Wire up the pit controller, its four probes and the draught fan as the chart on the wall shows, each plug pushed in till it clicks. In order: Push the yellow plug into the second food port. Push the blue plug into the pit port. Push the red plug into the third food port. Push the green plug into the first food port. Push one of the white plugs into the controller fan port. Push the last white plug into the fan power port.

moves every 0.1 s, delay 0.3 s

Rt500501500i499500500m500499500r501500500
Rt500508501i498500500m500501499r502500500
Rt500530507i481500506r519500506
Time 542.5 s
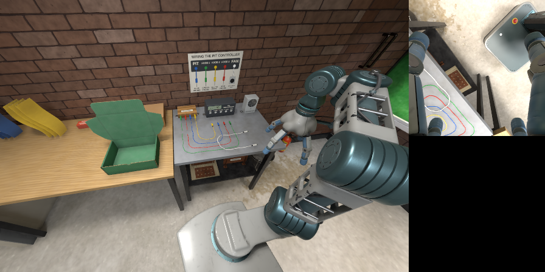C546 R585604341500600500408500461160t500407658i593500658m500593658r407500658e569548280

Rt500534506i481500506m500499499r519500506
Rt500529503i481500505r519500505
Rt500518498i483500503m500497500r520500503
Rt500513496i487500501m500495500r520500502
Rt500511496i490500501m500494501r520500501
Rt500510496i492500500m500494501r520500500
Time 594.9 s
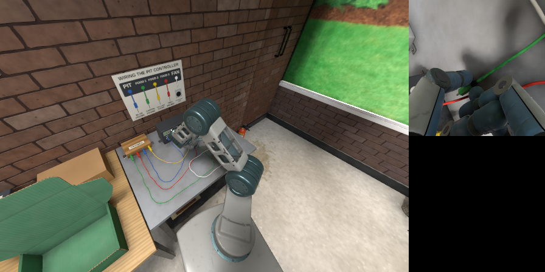C546 R483674407512580559433550446002t500478661i484500625m500498646r523500596e501567338

R465479492486494513500
R459495493486494513500
R455510498487494512500
R461519504490496510500
R472522509494498506500
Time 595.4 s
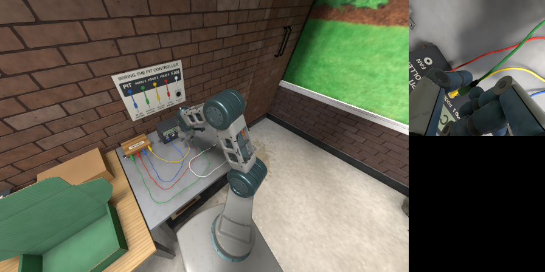C546 R472658404491590542430525433002t500478661i484500625m500499646r523500596e517557334

R483519509497499503500
R490515507
R495510505
hold
R499501501
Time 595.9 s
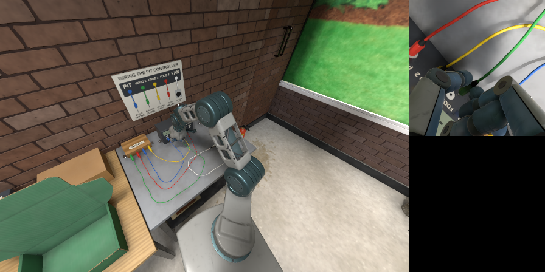C546 R457667406479593530432508427002t500478661i484500625m500499646r523500596e510563343

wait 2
R499500500500501500500
R497499501500504500500
R495499501500507499500
R495499502500508499500
R495499502500508499500
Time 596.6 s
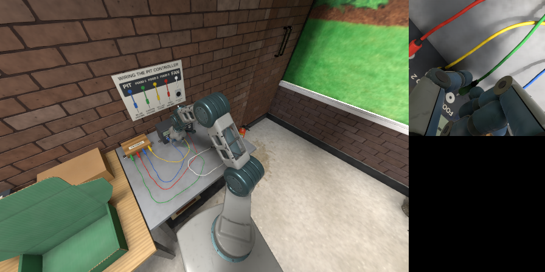C546 R456669407479593530432508427002t500478661i484500625m500499646r523500596e508565345

R496498502500508499500
R496499502500506499500
R496500502500503499500
R498500503
R498499503
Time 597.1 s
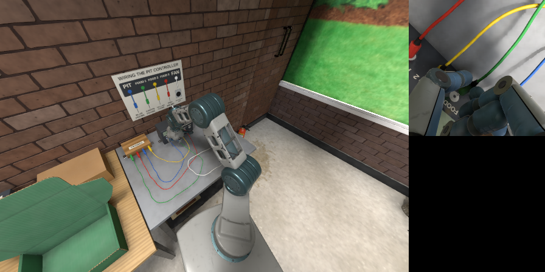C546 R453668408484593532423508437002t500478661i484500625m500499646r523500596e504566345

R498499503
R497500503
R498500503
R497500503
R497500504
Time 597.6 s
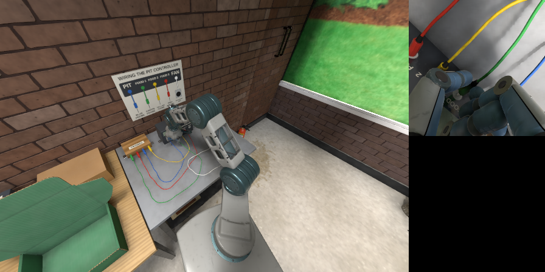C546 R452668409486594532421509439002t500478661i484500625m500499646r523500596e502566345

R496500504
R496499505
R496499504
R496499504
R500500500500500500500
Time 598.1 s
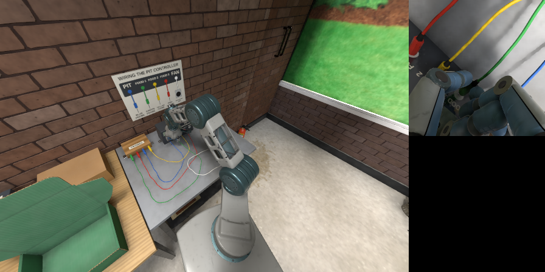C546 R451668411486594532421509439001t500478661i484500625m500499646r523500596e501567346

hold
hold
hold
hold
hold
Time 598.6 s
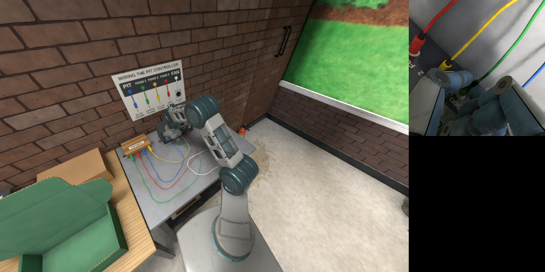C546 R451669411487594532421509440001t500479661i484500625m500499646r523500596e501567346

hold
R499499499504499504500
R499499499508499507500
R498498501507500506500
R497499502
R495499504
R495498505
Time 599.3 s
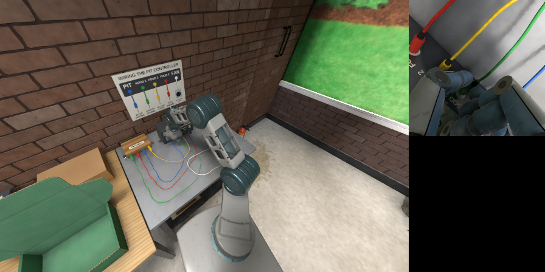C546 R451668411482591537421509440002t500479661i484500625m500499646r523500596e503566345

R494498506
R494499506
R493499507
R493499507
R493499507
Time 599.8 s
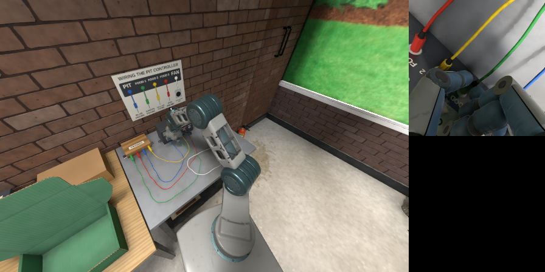C546 R450668412481590539420509441002t500479661i484500625m500499646r523500596e503566345

R493499507
R492499507
R492499507t500513494m500488490r501500505
R499501501500500500500t500518491m500488491r500500507
R499500500500499500500t500524487r499500508
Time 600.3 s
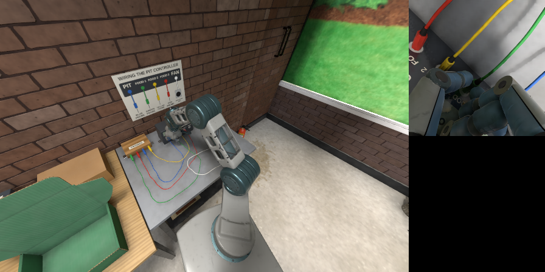C546 R449668413481590539420509441002t500479660i484500625m500500647r523500595e502567346

Rt500524487r498500509
Rt500524487
Rt500524486m500488491r498500510
hold
Rt500502499m500491495r500500502
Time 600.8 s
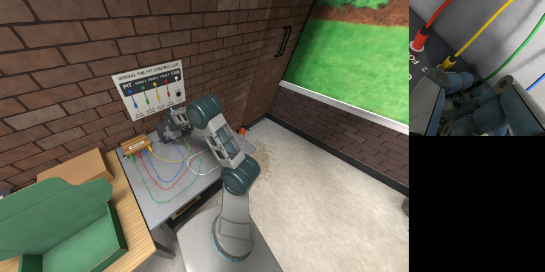C546 R450668413480590540420509440002t500481659i485500626m500502648r524500596e502567345

R497499499t500491498m500496501r500500504
Rr500500506
R498500500500500500500t500491498m500498501r500500507
Rt500487499r499500507
Rt500493501m500499500r499500508
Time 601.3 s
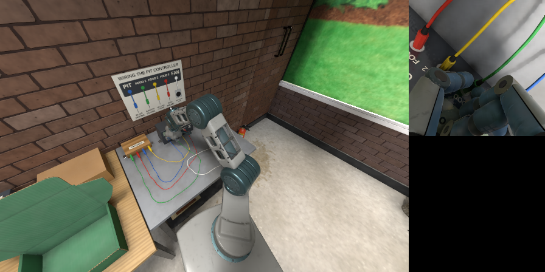C546 R449668413480590540420509440005t500477658i485500626m500500649r524500596e502566345

Rm500498500
Rt500502502r498500509
Rm500498500
Rm500498500
Rm500498500r498500510
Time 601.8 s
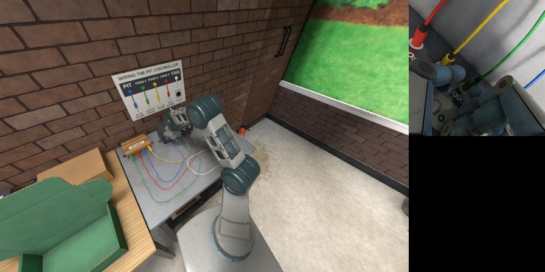C546 R449668413479589540420508440014t500465657i485500626m500498650r524500596e502566345

Rm500498500
Rm500498500
Rm500498500r497500510
Rm500497500
R498501500
R497502499
R500505497502498501500
R504506495503497502500
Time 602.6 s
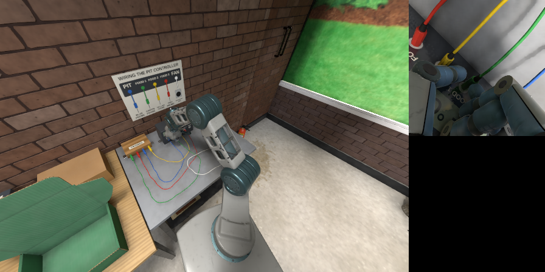C546 R449668412479589540420508440010t500467659i484500626m500496651r523500597e502566345

R507505498502498501500m500497499r499500507
R507502501m500497499r501500504
Rm500496499r501500502
Rm500496499
Rm500496499
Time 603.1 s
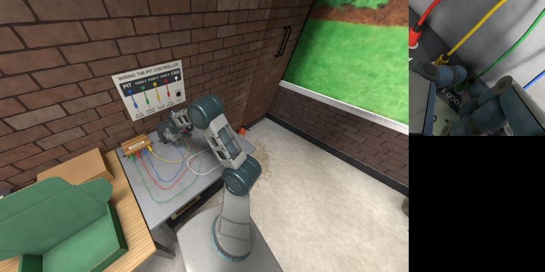C546 R449669411476587542422509438011t500467659i484500626m500497653r523500597e504566344

hold
R504501503t500504499m500499499
Rt500509502m500506501
Rt500509502m500502499
Rt500511500m500502499
R501501501t500513499m500497497
Rt500514498
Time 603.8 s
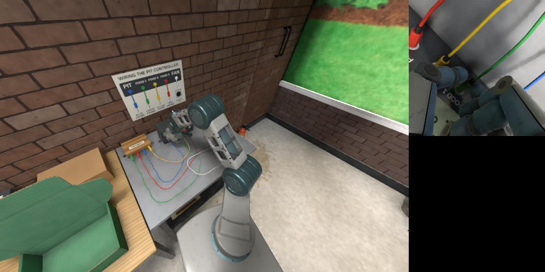C546 R450669411476587542422509438010t500471659i484500626m500500655r523500596e504566344

Rt500516496
Rt500521491m500493496
Rt500525487
hold
hold
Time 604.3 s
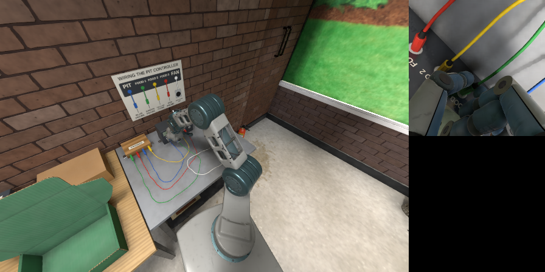C546 R451669412477587543422509438007t500481662i484500626m500507657r523500596e504566344

hold
hold
R495500496
R497498497
R497496498
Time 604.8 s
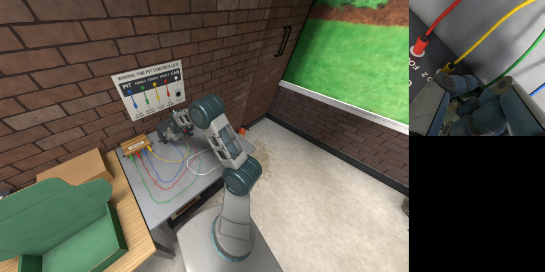C546 R452669412477587543421509439005t500488659i484500626m500512659r523500596e504566344

R498494499
R498494499
R496495500
R495495501
R494495501
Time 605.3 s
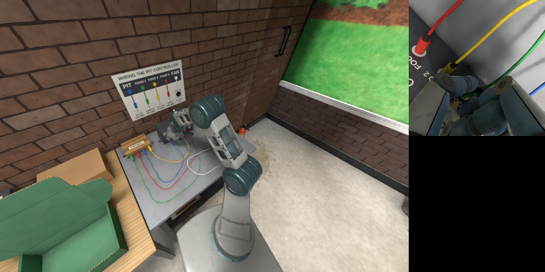C546 R452669412477588542422509439006t500489659i484500626m500513660r523500596e505566344

R493495502
R492495503
R492495504
R491495504
R490495505
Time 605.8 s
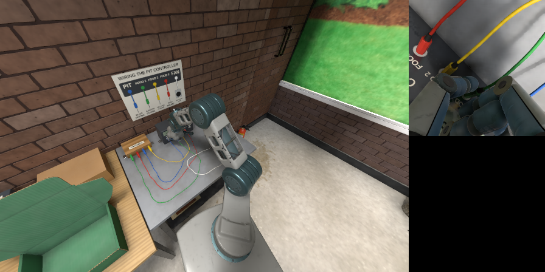C546 R452669413478588542422509439006t500489659i484500626m500514660r523500596e505566345

R489495505
R489495505
R490495504
R489495504
Rt500495500r501500505
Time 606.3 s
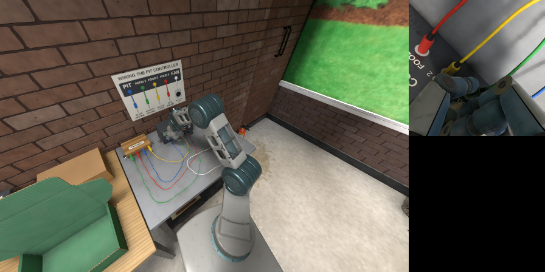C546 R451669414478588541422509439006t500491658i484500626m500515660r523500596e504567346

R490495504t500493499
R500501500500500500500t500492498
Rt500498498r499500508
Rt500505498r499500508
R502500502t500510500r498500509
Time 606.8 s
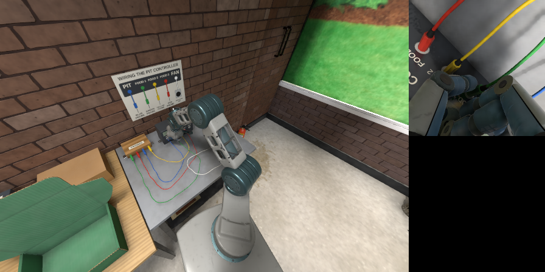C546 R450669415477588542422509439008t500485658i485500626m500512659r524500596e504567346

R502500502t500509501r499500503
R502500502t500509501r499500505
Rt500495500m500493495r499500506
Rt500491499m500490495r499500508
hold
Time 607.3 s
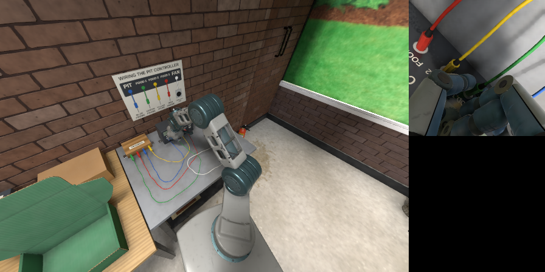C546 R451669415477588542422509439007t500485659i485500626m500511659r524500596e504567346

Rt500491498m500490495
Rt500490498r498500509
Rt500491499m500491495
R501500502
R501500501t500497501
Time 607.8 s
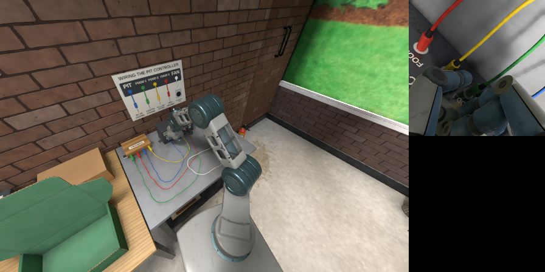C546 R451669414477588542422509438017t500476659i485500626m500512659r523500596e504567346

Rt500495502m500491495
Rt500494503
Rt500493503r498500509
hold
R502500503t500495501m500492495
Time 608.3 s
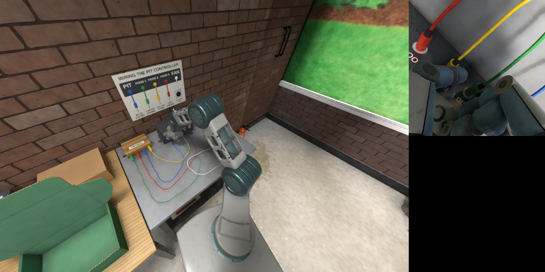C546 R451669414477588542422509438024t500468658i485500626m500510658r523500597e504567346

Rt500497500
R501500502t500498499m500492495
R499500501t500499498r499500508
R499500497t500500498
R499500492501500500500t500502499m500492495
R501500492r500500507
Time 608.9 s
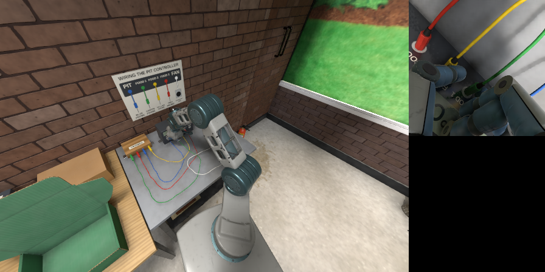C546 R451669414477588542422509439024t500466659i484500626m500509657r523500597e504567346

R503500497500500501500t500501501m500494496r500500503
R503500502m500495496r500500502
Rm500494496
hold
Rm500493495r501500502
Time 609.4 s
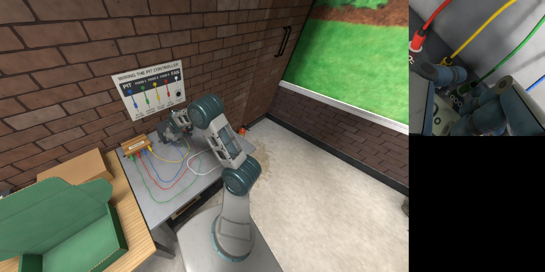C546 R451669411477587543422509439017t500468657i484500626m500504653r523500596e504566344

hold
Rt500511501m500498498
Rt500509502m500490492
Rt500509502m500487491
Rt500513499
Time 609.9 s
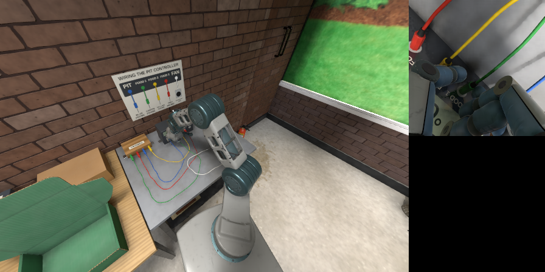C546 R451669412476588542422509438016t500468658i484500626m500503652r523500596e504566344

hold
Rt500515496m500489492
Rt500519493
Rt500522490
Rt500525487
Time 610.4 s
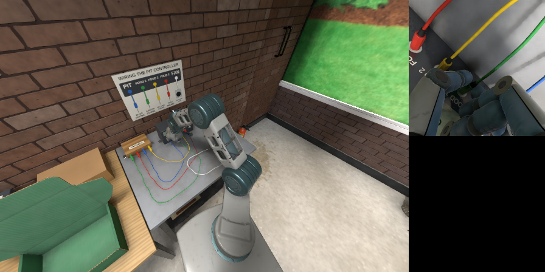C546 R451669412477588542422509439005t500478662i484500626m500502652r523500596e504566344

Rt500525487
hold
hold
hold
hold
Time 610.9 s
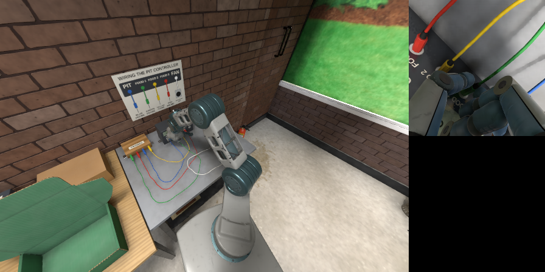C546 R451669412477588542421509439005t500482661i484500626m500506653r523500596e504566344

R499500499
hold
hold
hold
R499498500
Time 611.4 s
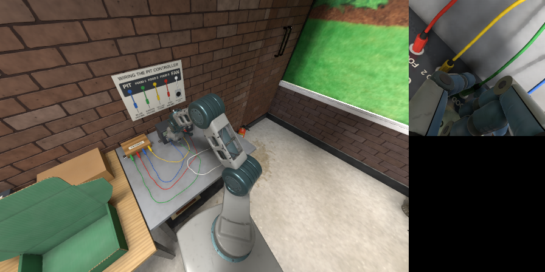C546 R451669412477588542421509439005t500483661i484500626m500507653r523500596e504566344

R500496501
R499496502
hold
R497498503
R496498504
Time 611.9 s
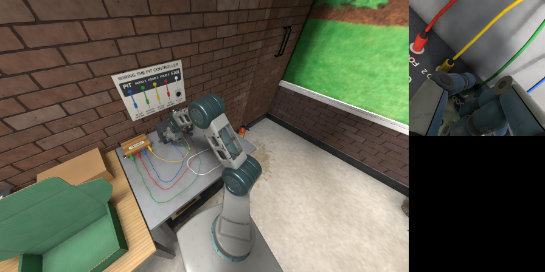C546 R451668412477588542421509439005t500483661i484500626m500507654r523500596e505565344

R496498505
R495498506
R494498506
R494498507
R493498507
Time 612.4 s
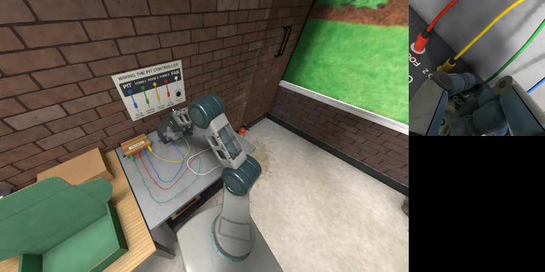C546 R451668413477588542421509439005t500484661i484500626m500508654r523500596e504566345

R492498508
R492497509502499501500
R492498508
R493498507t500506496r501500504
Rt500509493m500486492r501500505
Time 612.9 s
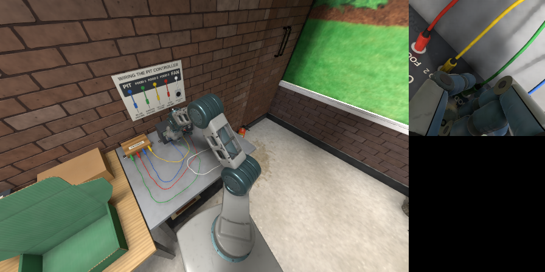C546 R450668414478588542421509439005t500484660i484500626m500508654r523500596e503566346

R493498507t500511492r500500506
R500501501500500499500t500516490r499500508
R500501500499500499500t500521489r498500510
Rt500520490r497500510
hold
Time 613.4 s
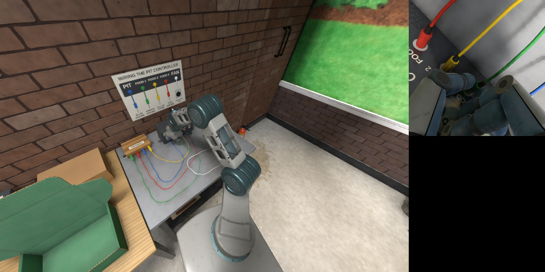C546 R450668414477587542421509439006t500483659i485500626m500508654r524500596e503567346

hold
hold
Rt500491498m500499500r500500503
Rr499500505
Rt500491498r499500507
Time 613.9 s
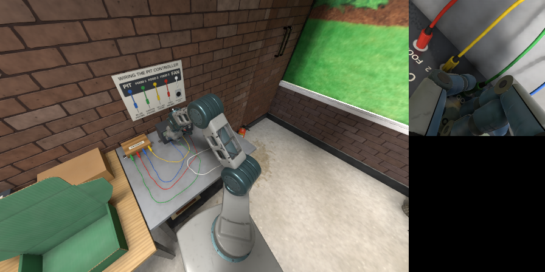C546 R450668414477588542421509439005t500485658i485500626m500509655r524500596e504566345

Rt500489499m500500499r499500508
Rt500490501r498500508
Rt500494502r498500509
Rr498500510
Rm500499500
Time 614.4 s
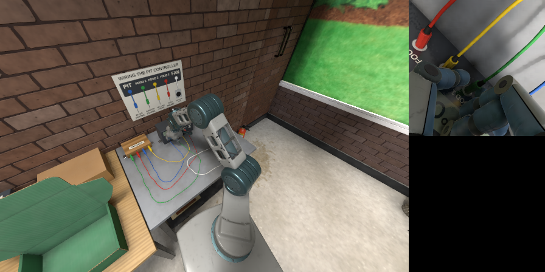C546 R450668414477588542421509439019t500471656i485500626m500509655r524500596e504566345

Rr497500510
Rm500499501
Rr497500510
Rm500498501r497500511
Rm500498500
R500496499m500498499
R502488495m500498497
R512481490498503498500m500500498r497500510
R527480486495509497500t500501500m500501500r500500505
R538484488492516495500m500502503r501500503
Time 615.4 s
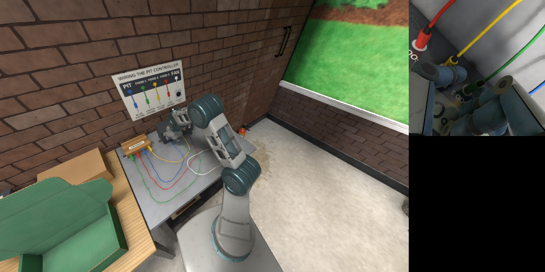C546 R450668413477588542422509439022t500468658i485500626m500509656r523500597e504566345

R544489492490522493500t500501500m500500502r501500502
R543493496490526492500t500501500m500500502
R541495497490528491500m500500501
R538496498492528490500r501500502
R536497498493528489500
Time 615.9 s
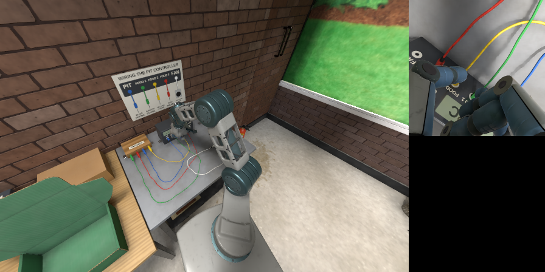C546 R464659408490592537411509455022t500469658i484500626m500509656r523500596e510559339

R535498498495528488500m500500501
R535500498496527488500
R536502498497527487500
R537504499499527486500
R537509499500527485500
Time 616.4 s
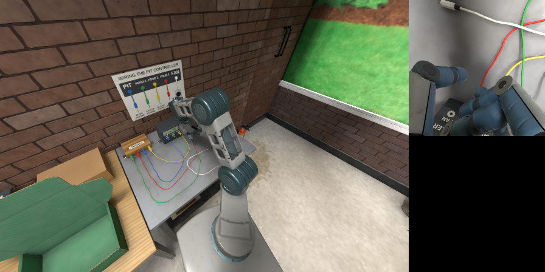C546 R485657406521595521402521500021t500469658i484500626m500509657r523500596e507560342

R538516498502526484500
R534524498503524484500
R527531499503520486500
R518532499502514489500
R509527499502508493500
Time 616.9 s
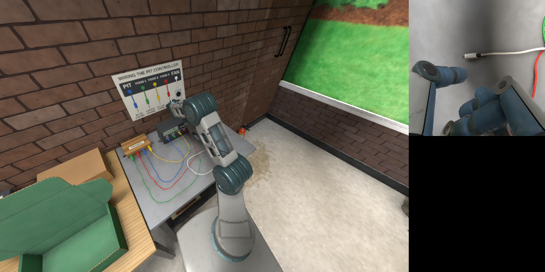C546 R505660405549587503421543543021t500469658i484500626m500509658r523500596e498569351

R503517500
R501507500500501499500
R501502500
hold
hold
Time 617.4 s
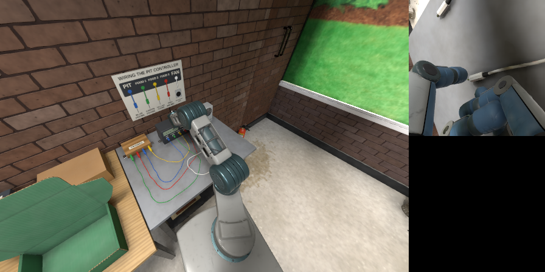C546 R513674404562578494440552561021t500469658i484500626m500509658r523500596e491582360

hold
hold
hold
R501500500
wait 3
Rt500492500m500492495
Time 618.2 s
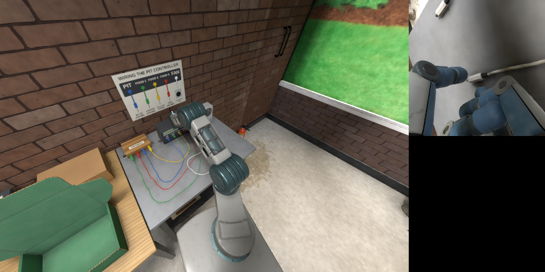C546 R513674405562578493440552561021t500469658i484500626m500509658r523500596e490583360

hold
Rm500493495
Rm500495496
Rm500496496
Rm500496496
Rm500496496
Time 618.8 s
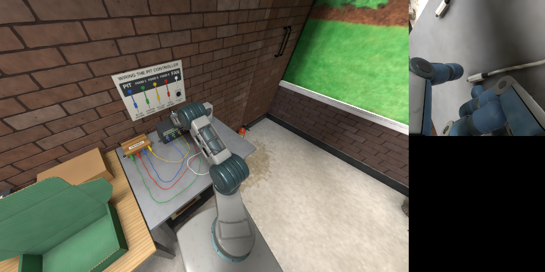C546 R513674405562578493440552561021t500461658i484500626m500501652r523500596e490583360

Rm500496496
Rm500497496
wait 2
R501504501501506500500
R501509502501511501500
R502512502500513501500
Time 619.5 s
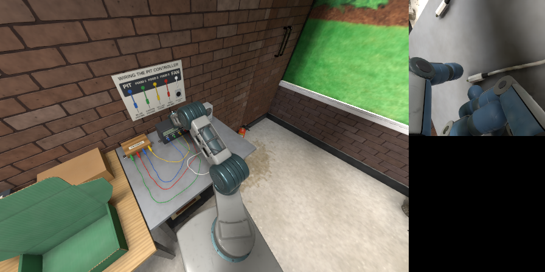C546 R513674405562578493440552561016t500461658i484500625m500496647r523500596e490583360

R502512501500512500500
R501511501500508500500
R500509501
R500507500
R500505500
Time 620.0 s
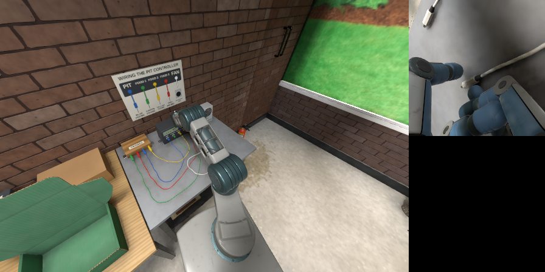C546 R514679405559579483452552571016t500461658i484500625m500497646r523500596e490589365

R500503500
Rm500498499
Rm500497499
Rm500496499
Rm500496498
Rt500508503m500500501
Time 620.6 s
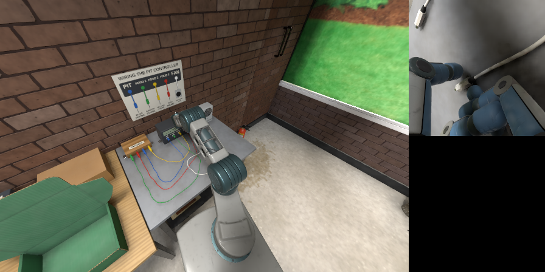C546 R514682405559579482453551572015t500461658i484500625m500495645r523500596e490592366

Rm500490491
Rt500510502
Rt500514499
Rt500515498
Rt500516497
Rt500519494m500490491
Rt500523490
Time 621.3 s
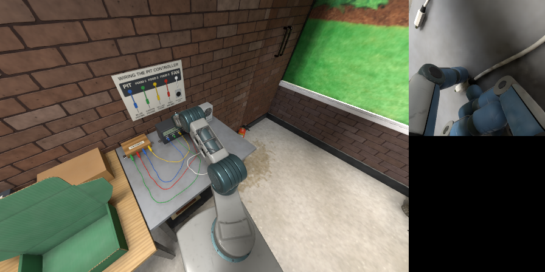C546 R514682405559579482453552572004t500472661i484500624m500494645r523500595e490592366

Rt500525488
Rt500525488
Rt500525488
Rt500525488
hold
